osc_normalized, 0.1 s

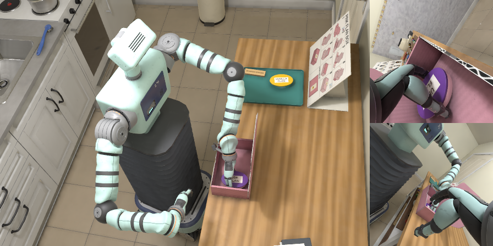R 361 -323 1052, -2 26 -97, -8 96 26, 69, tips 12 -2 104, 18 80 106, 3 80 105. L 452 -77 880, 23 6 -97, -27 96 -1, 80, tips 11 8 104, 18 -87 105, 4 -83 106. Base. Camera 802 -783 2454, -36 47 -81, 88 45 -13

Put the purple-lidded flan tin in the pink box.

[0.000, 0.000, 0.000, 0.000, 0.000, 0.000, -0.71, 0.000, 0.000, 0.000, 0.000, 0.000, 0.000, 0.000, 0.000, 0.000, 0.000, 0.000, 0.000, 0.000, 0.000, 0.000, -1.00, -0.001, 0.014, -0.004, 0.000, -0.013, -0.004, 0.000, -0.019, -0.003, 0.000, 0.000, 0.000]
